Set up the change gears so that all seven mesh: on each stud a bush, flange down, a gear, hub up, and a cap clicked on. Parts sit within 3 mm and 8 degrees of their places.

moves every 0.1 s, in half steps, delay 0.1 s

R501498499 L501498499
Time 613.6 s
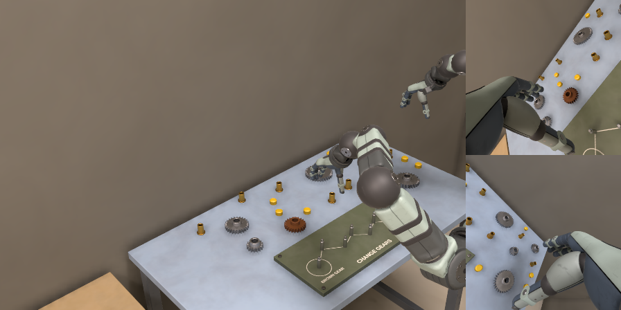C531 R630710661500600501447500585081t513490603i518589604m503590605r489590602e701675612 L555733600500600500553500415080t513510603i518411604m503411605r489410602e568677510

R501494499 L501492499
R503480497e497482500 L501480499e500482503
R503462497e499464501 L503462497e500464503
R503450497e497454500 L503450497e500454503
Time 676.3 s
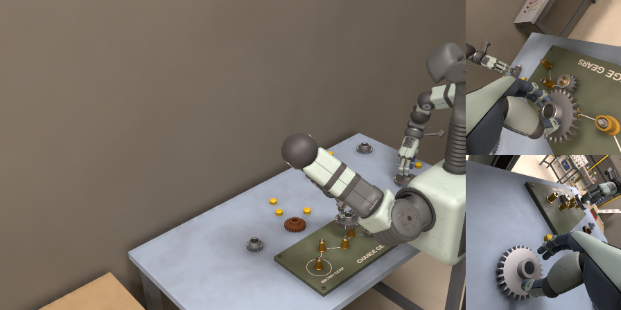C531 R637783687500600500440500420045t513510604i520568605m505568605r492534555e692699669 L573774613500600500415500448024t513480604i520443605m505443606r492465547e529677553

L510502495e495510506
Le497506503
hold
hold
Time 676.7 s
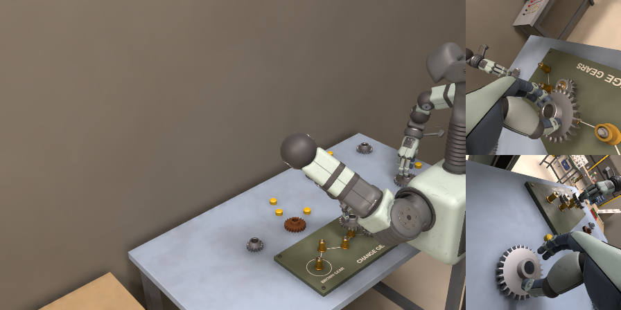C531 R637783687500600500440500420045t513510604i520568605m505568605r492534555e692699669 L574775612500600500414500449024t513480604i520443605m505443606r492465547e529678555

L503496497
hold
hold
R498496496
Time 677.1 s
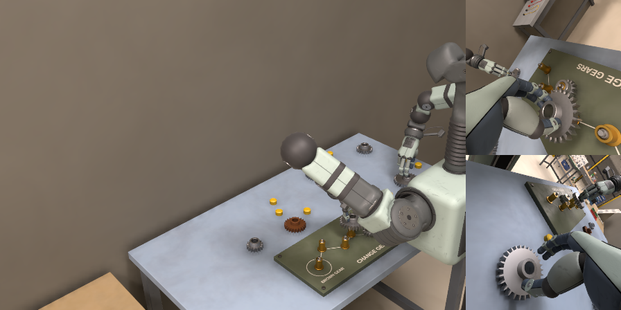C531 R637783687500600500440500420045t513510604i520568605m505568605r492534555e692699669 L575775612500600500414500449024t513480604i520443605m505443606r492465547e529678555

hold
hold
hold
L497500497500496500500
L497506497500492500500
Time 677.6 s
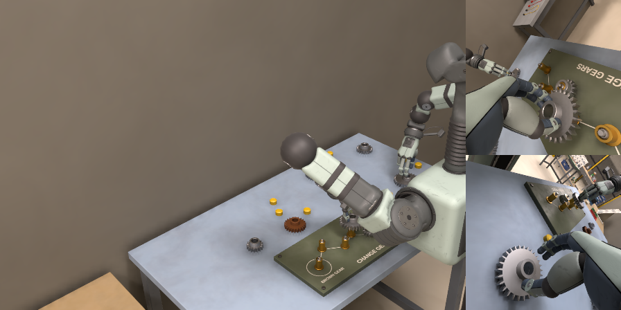C531 R637783687500600500440500420045t513510604i520568605m505568605r492534555e692699669 L575775612500600500414500449024t513480604i520443605m505443606r492465547e529678555

L498510496
L500512497
L500512497
L500512497
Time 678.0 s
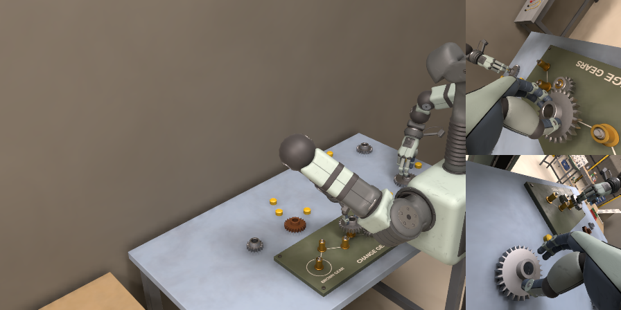C531 R637783687500600500440500420045t513510604i520568605m505568605r492534555e692699669 L574778612500600500416500446024t513480604i520443605m505443606r492465547e528680556

L500510497
L500508497t501474491r500499500
hold
hold
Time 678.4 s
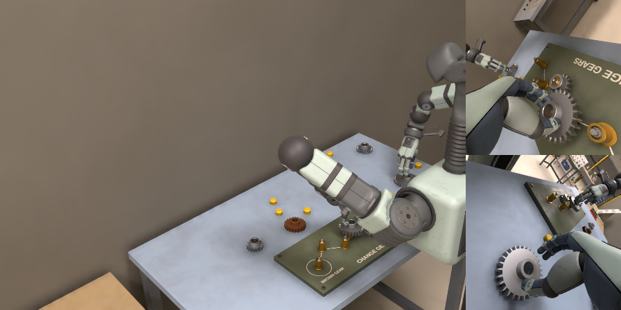C531 R637783687500600500440500420045t513510604i520568605m505568605r492534555e692699669 L574780612500600500416500446024t512480604i520443605m505443606r492464547e528681557

hold
hold
hold
L497498497
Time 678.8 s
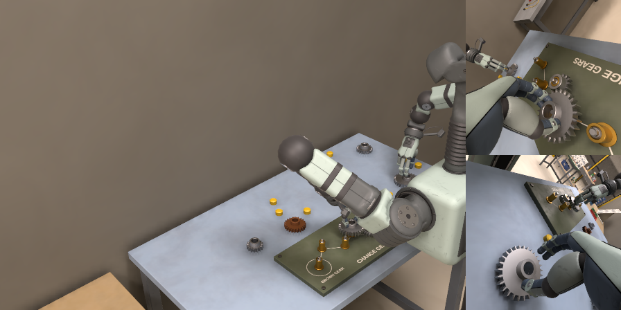C531 R637783687500600500440500420045t513510604i520568605m505568605r492534555e692699669 L574780612500600500416500446024t512480604i520443605m505443606r492464547e528682557

hold
hold
L498496496
hold
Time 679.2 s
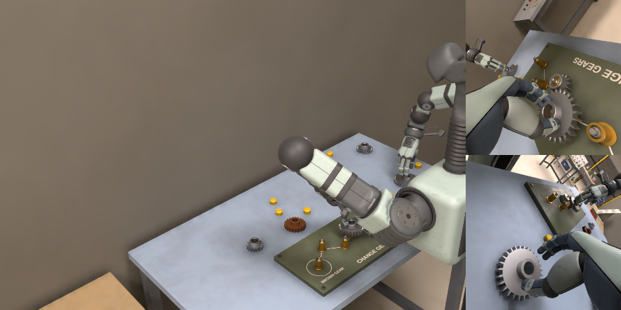C531 R637783687500600500440500420045t513510604i520568605m505568605r492534555e692699669 L574781612500600500416500446023t512480604i520443605m505443606r492464547e528682557

hold
L498500496500496500500
L498504496500492500500
L498512496
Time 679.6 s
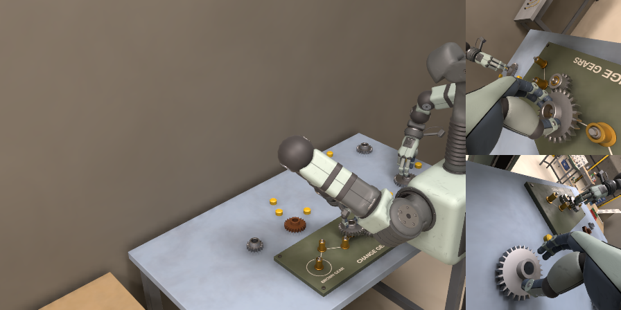C531 R637783687500600500440500420045t513510604i520568605m505568605r492534555e692699669 L574781612501600500417500444023t512479604i520443605m505443606r492464547e527682557

L500518497
L499518499
L497514497t504475491m500514494
L498506496501498501500
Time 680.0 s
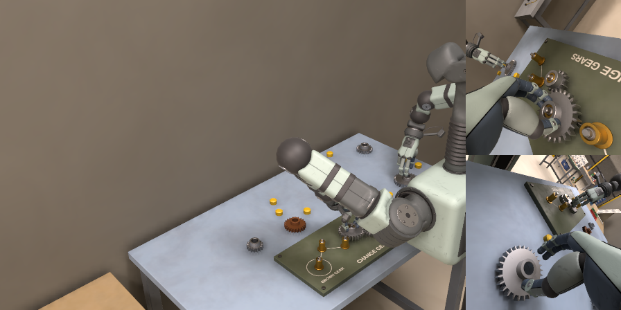C531 R637783687500600500440500420045t513510604i520568605m505568605r492534555e692699669 L574785612501600500418500443023t512479604i520443605m505443606r492464547e527684559

hold
L498498496
hold
R498500496t500502500i500498500m500498500 L500500497t501481494i498510497m499511496
R500514494t500505500i500495500m500495500 Lt500493499i499504499m500504499
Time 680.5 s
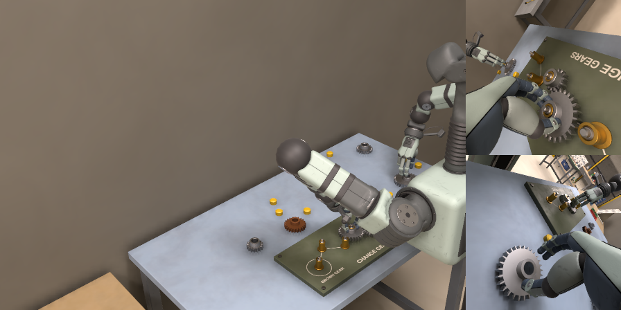C531 R637783687500600500440500420045t513510604i520568605m505568605r492534555e692699669 L574785612500600500418500442024t513479604i520443605m506443606r492464547e526685559

R500526494t500505500i500495500m500495500 L498498496t500501500i500499500m500499500
R500528497t500505500i500495500m500495500
R499520499t500504500i500495500m500495500 L497496497i500499500m500499500
R500512497t500504500i500496500m500495500 L500488497t500501500
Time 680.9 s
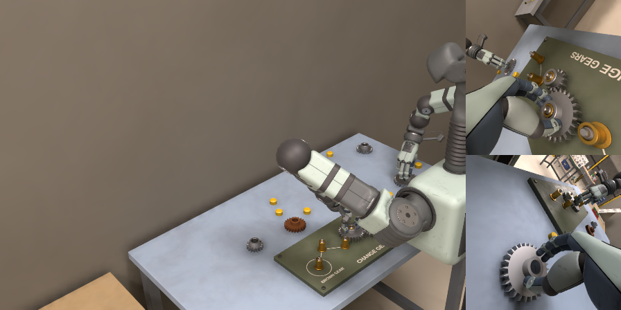C531 R637788686500600500440500420034t513516604i520562605m505562605r492534555e691701670 L574785612500600500418500442028t513481605i521441605m506441606r492464547e526685559

R501506496t500504500i500496500m500495500 L498478496t500503500i500498500m500498500
Rt500504500i500496500m500495500 L488468495500502500500t500507499i500494499m500494499r500501502
Rt500499500i500496500m500499500 L470464495500506500500t500508500i499490500m500490499r500501504
R500500497500502500500t500505499i500499500m500497499 L443472495500508500500i499493500m500493499r500501504
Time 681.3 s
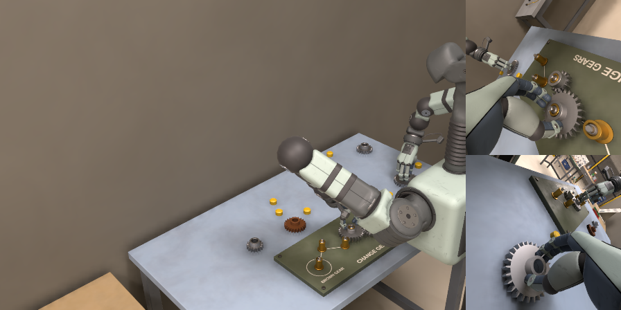C531 R637789686500600500440500420027t513518605i520558605m505558606r492534555e691702670 L572780612500600500418500443035t513485604i521437605m506437606r492464548e527682557

R500500497500504500500t501516496i499494498m500492497r500500498 L419484495500510500500r500501505
Rt502526492i498490497m500488495 L401494494500510500500t500501500r500501504
R501498499500502500500t503528490i498488496m499487494r500500497 L391500493500512500500r500501504
R500498497500502500500t503528490i498487496m499486494 L386504492500514500500
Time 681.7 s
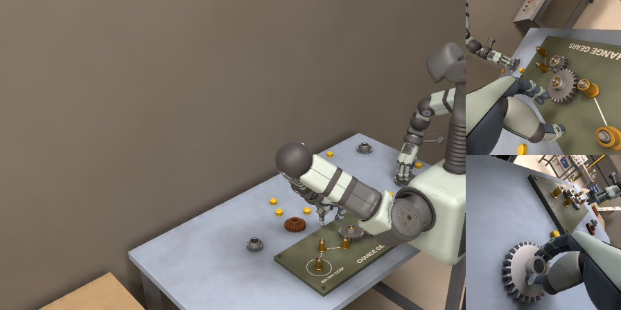C531 R637790686500600500438500421025t513520604i520557605m505557605r492534554e691702670 L555778611500600500414500449045t513490604i520432605m506431605r492466554e525681549

R500496497500504500500r500500498 L388506491500514500500
R500490497t503524492i499488497m500487496r500500498 L389506492500512500500
R498480496t504527490i499487496m500486495r500500498 L389506492499512501500
R491468486500498500500t503527490r500500498 L392506492499512501500
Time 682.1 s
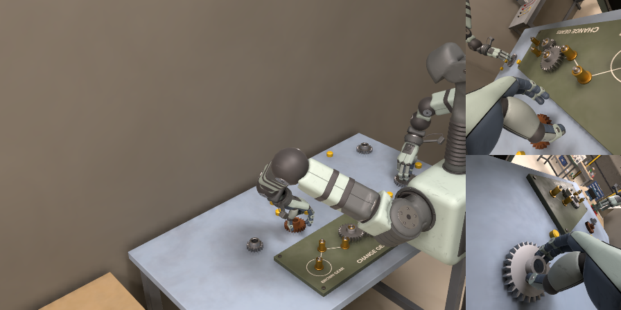C531 R637789686500600500437500422024t513521604i520557605m504557605r492534551e692702670 L531779609501600500409501458045t513490604i520432605m506431605r492466555e523684547

R483460474i498487496r500500498 L395506492500512500500
R471456455500496500500r500500498 L403508491500512500500
R460460440 L413510492501510501500
R448466426500496500500 L429512493501508501500
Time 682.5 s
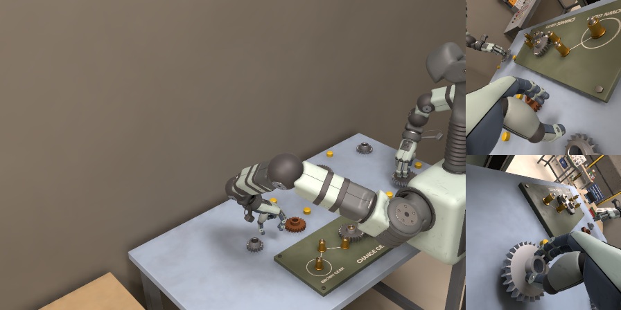C531 R633782680500600500439500421024t513521604i521557605m504557605r492534549e694699668 L509781607501600500406501466045t513490604i520432605m506431605r492466555e521691552

R441470415500496500500r500501499e490498502 L444512493500506500500
R437472409500496500500 L463514496500504500500
R437476409500496500500 L480514498
R437478409499494501500 L494508497500502503500
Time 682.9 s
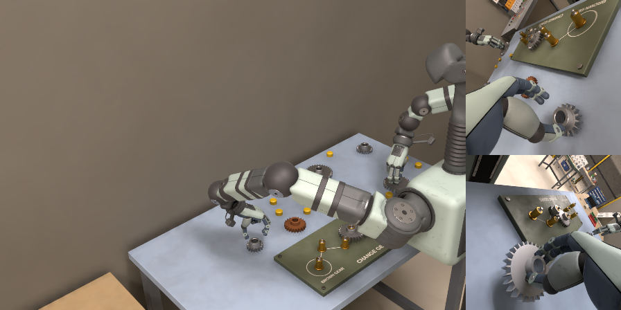C531 R621777663501600500441501420024t513521604i521557605m504557605r492535548e693698668 L499784607501600500405501470045t513490604i520432605m506431605r492466555e519699556

R437478409499494501500m501486494r499501499
R438478407499496501500
R438478410499496501500 L501498499
R444482418499496501500e434492508
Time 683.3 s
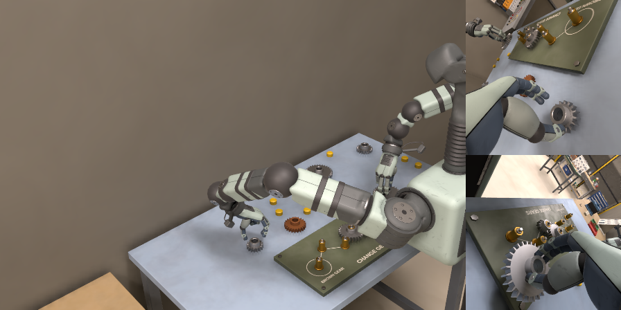C531 R607773644501600500444500417024t513521604i521557605m505557605r491536547e683695670 L498784606500600500404500471045t513490604i520432605m506431605r492466555e519700557

R451488429501496501500
R461494441
R469498454499498501500
R480504469499498501500
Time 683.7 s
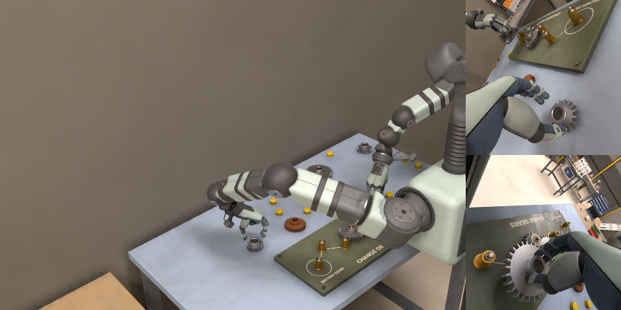C531 R598772630500600501446501416024t513521604i521557605m505557605r491536547e669692670 L498785606500600500404500470045t513490604i520432605m506431605r492466555e519700557

R489508479
hold
hold
hold
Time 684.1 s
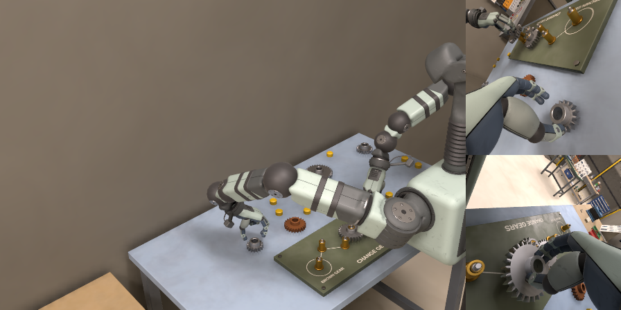C531 R595774626500600500446500416024t513521604i521557605m505557605r491536547e664693671 L498784606500600500404500470045t513490604i520432605m506431605r492466555e519700557

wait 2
R503496500 L504498498
R504496501
hold
R503496500
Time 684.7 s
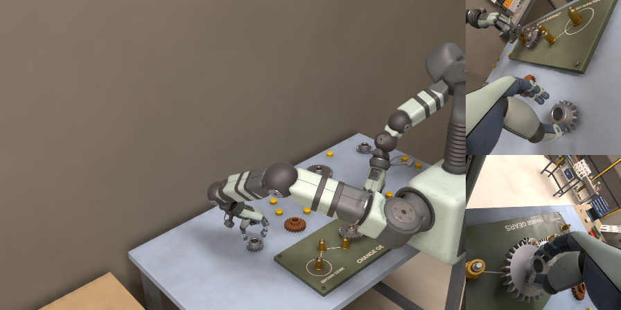C531 R595774626500600500446500416024t513521604i521557605m505557605r491536547e664693671 L498784606500600500404500470045t513490604i520432605m506431605r492466555e519700557

hold
hold
R500502497500498503500
R500506497500498506500
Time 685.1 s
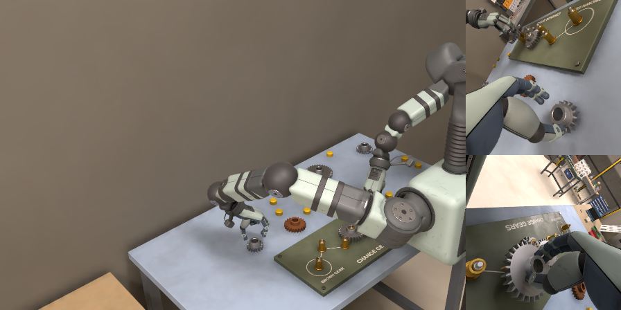C531 R595774627500600500446500416024t513521604i521557605m505557605r491536547e664693671 L498784606500600500404500470045t513490604i520432605m506431605r492466555e519700557

R501510499
R503510497
R503512497
R501512499
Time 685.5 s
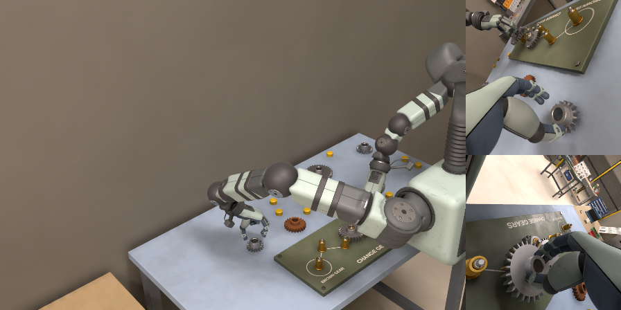C531 R595777626498600500447499415024t513521604i521557605m505557605r491536547e664695671 L498784607500600500404500470045t513490604i520432605m506431605r492466555e519700557

R503510500
R503506500
hold
hold
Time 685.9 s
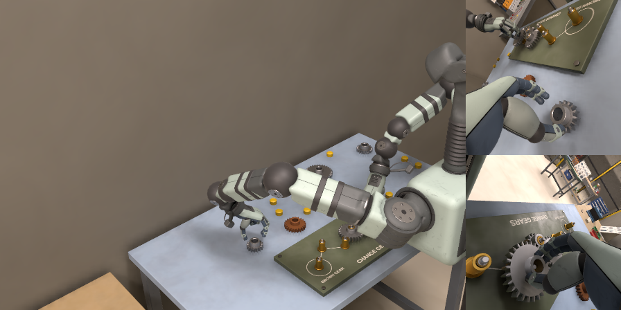C531 R595780626498600500447499415024t513521604i521557605m505557605r491536547e663696672 L498784607500600500404500470045t513490604i520432605m506431605r492466555e519700557

R501496499
hold
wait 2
R501498499
R501502499499502501500
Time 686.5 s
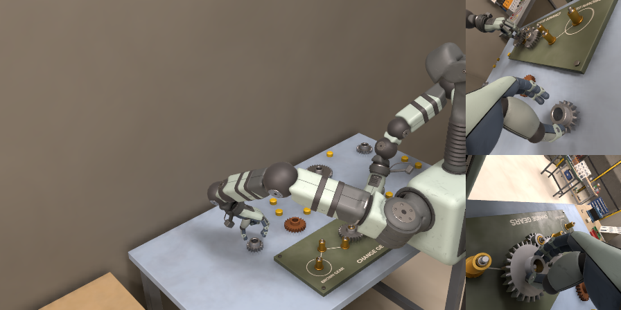C531 R595780626498600500447499415024t513521604i521557605m505557605r491536547e663696672 L498784606500600500404500470045t513490604i520432605m506431605r492466555e519700557

R503510497
R504514498
R503516500
R501512499
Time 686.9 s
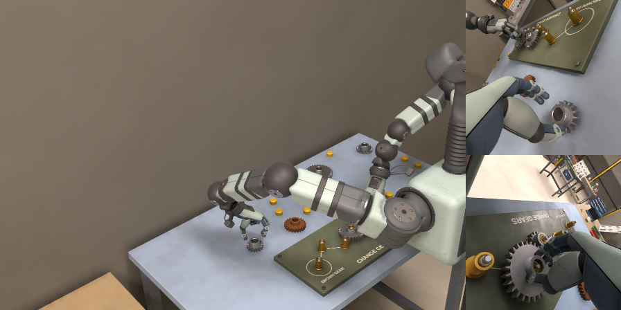C531 R595783626497600499446498416024t513521604i521557605m505557605r491536547e662698672 L498784607500600500404500470045t513490604i520432605m506431605r492466555e519700557

hold
R501498499
hold
Rt503527490i497486495r500501500
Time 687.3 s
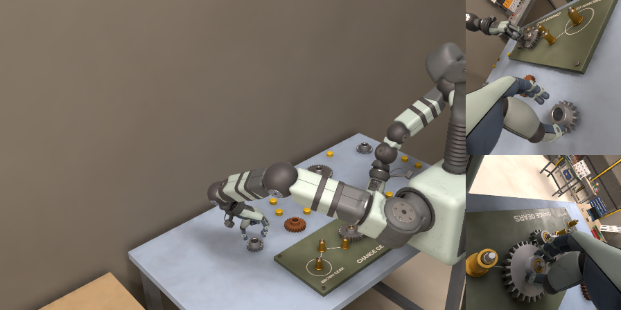C531 R595785626497600499446498416024t513521604i521557605m505557605r491536547e661699673 L498784606500600500404500470045t513490604i520432605m506431605r492466555e519700557

R501500499t502521494i498489497m500489496 L503500500t500498500i500502500m500501500
Rt501507499i499496499m500496499r501500500 L503512500t500495500i500505500m500505500
R503498500t500499500i501500500m500501500r500499500 L503526500
R503498500i500501500 L501528499t500495500i500505500m500505500
R503496500i500501500m500501500 L500520500t500496500i500505500m500505500
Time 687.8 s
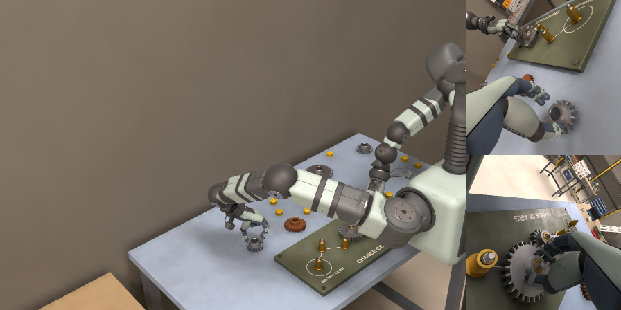C531 R595784626497600499446498416026t513519605i521557605m506557606r491536547e661699673 L498787607500600500404500471038t513486604i520436605m506435605r492466555e518702558

R504488498t500500499i500501500m500501500 L501512499t500496500i500505500m500505500
R503478500t500498500i500503500m500503500 Lt500496500i500505500m500505500
R496472513500504500500t500494500i499507500m500507499r500499503 L504500498t500496500i500505500m500505500
R490472529501508499500t500491500i499509500m500509499r500499504 L501500499500502500500t500496500i501500500m500505500
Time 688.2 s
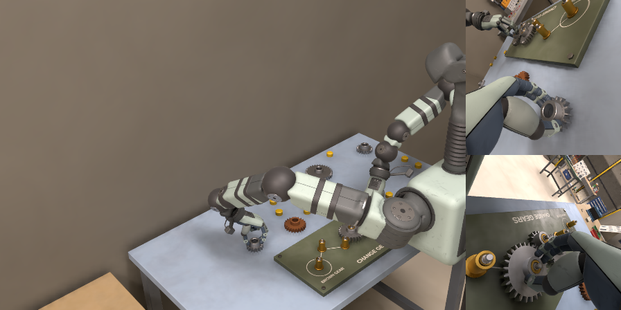C531 R595782626497600499446498416029t513518604i521559605m506560606r491535547e662698672 L498791607500600500404500471028t513482604i520440605m506441605r492466555e518704558

R479480554501514499500t500493500r501499506e508500500 L501500499t500494499i500503499m500502499
R472490574500518500500t500497500 L501500499500502500500t501486497i499507498m499505498r500500498
R465496590499522499500m500501500r500500504 L501498499500502500500t501483495i499509498m499507497
R463500598499524499500r500500503 L503496500500504500500t501487497i499506499m500505498r500500497
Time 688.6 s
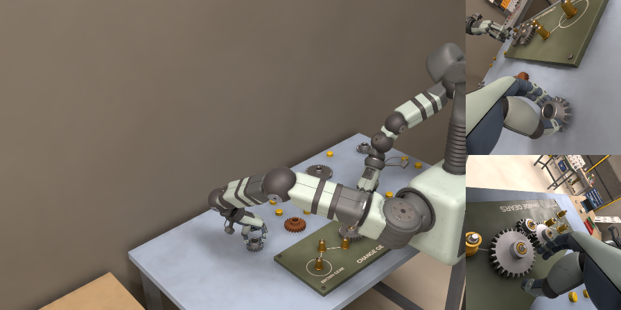C531 R591778637498600500439498421045t513510604i520568605m506568605r492534552e665697672 L498791607500600500404500472026t513480605i520442605m505442605r492466555e518705559

R460502601500526500500 L503490500t501486496i499508498m500507498
R460502601501526499500 L504480498r500500498
R460502601501526499500 L515468495t501485496i499510498m500508498r500500498
R462502600501526499500 L529462494m500508497r500500498
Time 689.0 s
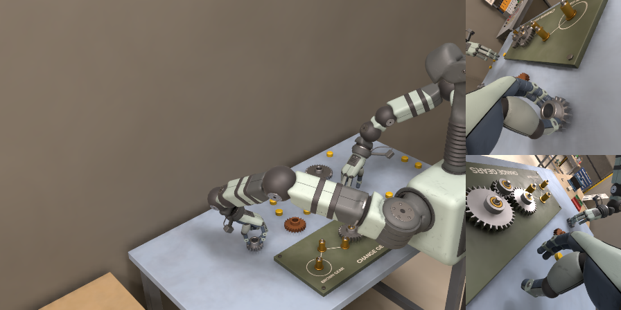C531 R582778658499600499425499433045t513510604i520568605m506568605r492534555e662699672 L498789607500600500404500473024t513479604i520442605m505442605r492466552e518704559

R463502598500526500500e460526502 L551460492t501483496m500509497r500500498
R462502600501524501500e456530501 L567464488500502500500t502481495i498510497r500500498
R462502600503524500500e446532497 L584468487t502480494m500509497r500500498e516448474
R463502596501524499500 L597470488500502500500i498510497r500499498
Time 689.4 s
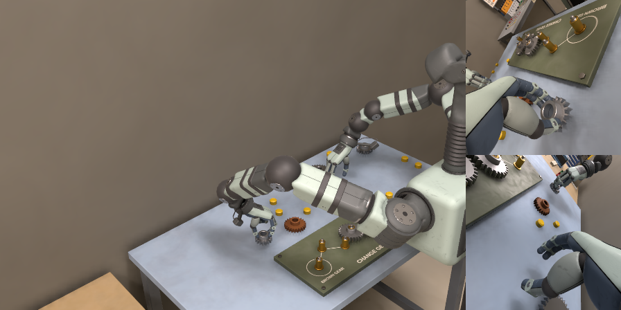C531 R573779679499600499414499448045t513510604i520568605m506568605r492534555e654703673 L507782605500600500404500474024t513480604i521443606m505443605r492466550e521693555

R466504585500524500500 L604472483500502500500
R472506577501520501500 L607474483
R477508565503516500500 L610474483499502499500
R482510551503514500500 L610474483t502481494r500499499
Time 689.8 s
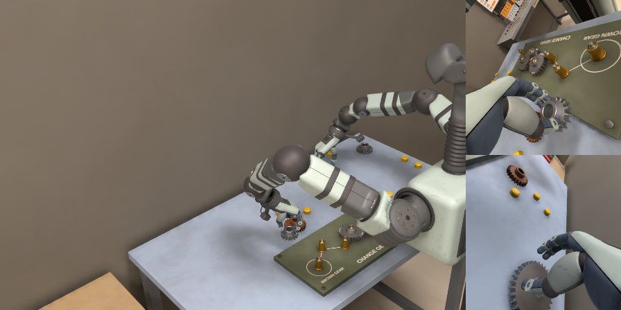C531 R565780698500600499407499463045t513510604i520568605m506568605r492534555e642710671 L528777603500600500403500475024t513480604i520443605m505443605r492465548e525682549

R488512532501510499500 L607478483500502500500
R495510517500506500500 L605480484500504500500
R499506504 L596486486e508488497
R503502500501502501500 L584492487e504494501
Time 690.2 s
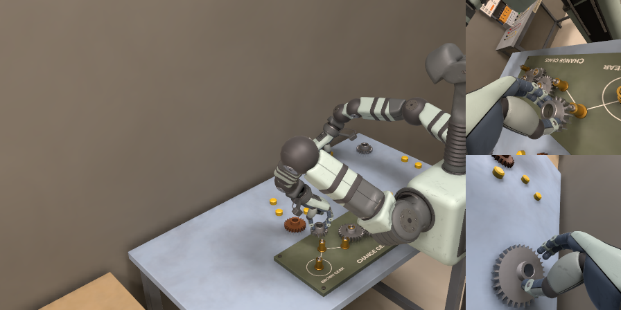C531 R561783706500600499405500470045t513510604i520568605m506568605r492534555e634716668 L550772600500600500403500476024t513479604i520443605m505443605r492464547e530675545

L569498489
L553506491501502499500
L535512494
L520514496
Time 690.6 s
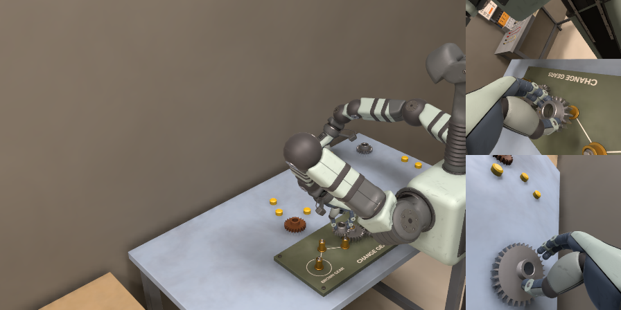C531 R561783706500600500404500470045t513510604i520568605m506568605r492534555e634716668 L565772599500600500403500477024t513479604i520443605m505443605r492464547e531674546

L508510497
hold
hold
L501496499
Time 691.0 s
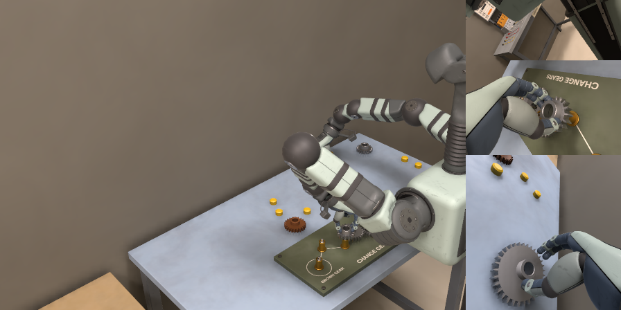C531 R561783706500600500404500470045t513510604i520568605m506568605r492534555e634716668 L567775598500600500403500478024t513479604i520443605m505443605r492464547e530675548

hold
hold
R503498497 L500498500
hold
hold
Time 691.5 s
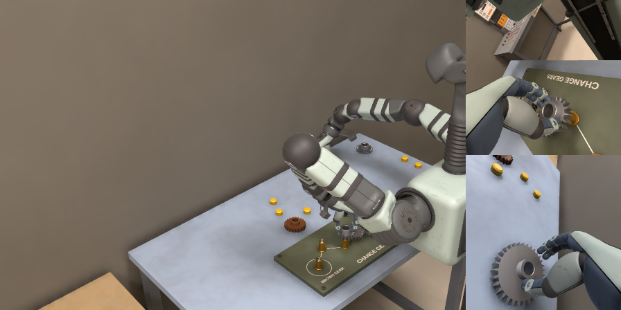C531 R561783706500600500404500470045t513510604i520568605m506568605r492534555e634716668 L567775598500600500403500478024t513479604i520443605m505443605r492464547e530675548

hold
L501504499500498500500
L501508499500496500500
L501512499
L503512497
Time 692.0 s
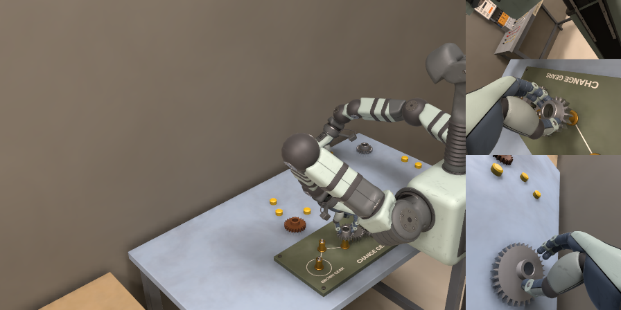C531 R561783706500600500404500470045t513510604i520568605m506568605r492534555e634716668 L567776598501600500403501476024t513479604i520443605m505443605r492464547e530675549

L501514499
L501514499
L501512499
L501508499
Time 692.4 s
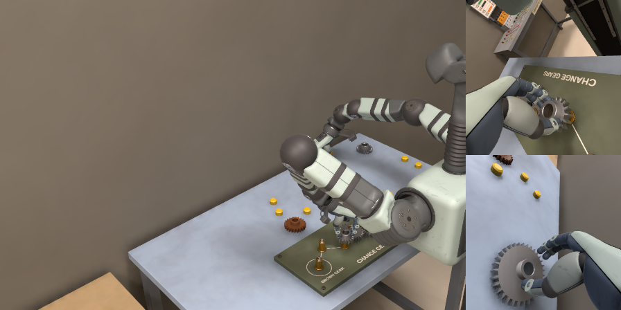C531 R561783706500600500404500470045t513510604i520568605m506568605r492534555e634716668 L567779598501600500403501476024t513479604i520443605m505443605r492464547e529677551

L501504499
hold
hold
hold
hold
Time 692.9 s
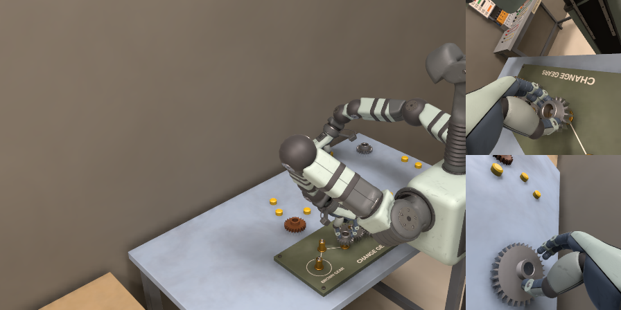C531 R561783706500600500404500470045t513510604i520568605m506568605r492534555e634716668 L567780598500600500403500476024t513479604i520443605m505443605r492464547e529678552

hold
L503498497
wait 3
L501500499
L501506499
L501512499
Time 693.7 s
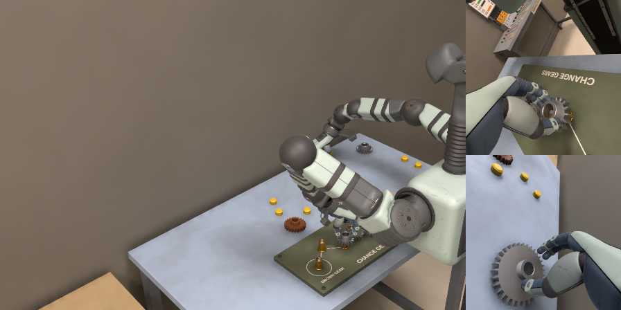C531 R561783706500600500404500470045t513510604i520568605m506568605r492534555e634716668 L567781598500600500403500476024t513479604i520443605m505443605r492464547e529678552

L501518499
L501518499t503481494i498511496m500510496
L503514497
L501506499
